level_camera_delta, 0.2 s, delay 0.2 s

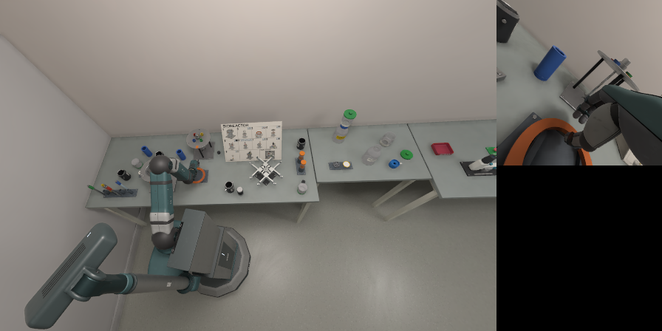R -473 1337 735, 1 96 27, 2 -27 96, 28, tips 15 25 125, 21 68 125, 4 68 125. Base. Camera 1380, -6 87 48, 100 7 0

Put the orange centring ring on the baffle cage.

R501512499500500500501t500501500i500501500m500500500 B500500500
